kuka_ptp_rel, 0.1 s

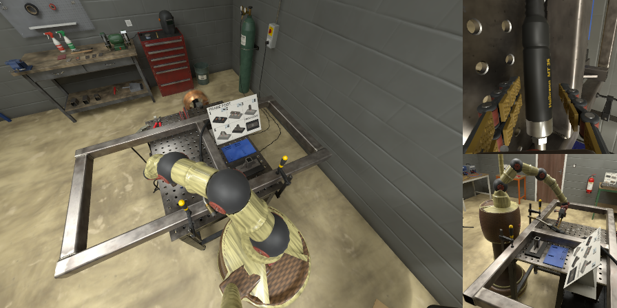R joints -24 41 56 45 -41 84 56, 573 43 71, -22 -80 -55, -7 -55 83, 54. Torso joints 415. Base. Camera 40 153 977, 48 -34 -81, -58 -81 1

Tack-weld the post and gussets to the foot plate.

PTP_REL {A1 0.07, A2 1.21, A3 -0.29, A4 -0.44, A5 -0.37, A6 0.62, A7 -0.01}
